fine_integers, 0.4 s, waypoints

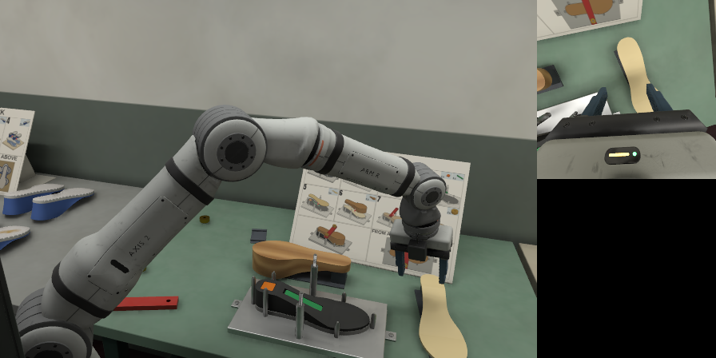R 308 -651 109, 19 -21 -96, -46 -88 10, 71. Base. Camera -472 -333 631, 93 1 -38, 2 -100 2
30762,-65073,10919,28755,-6894,3477,7081,0,0,0

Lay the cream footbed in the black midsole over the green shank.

30896,-69021,8431,30768,-3593,3224,7081,-5,-1,1
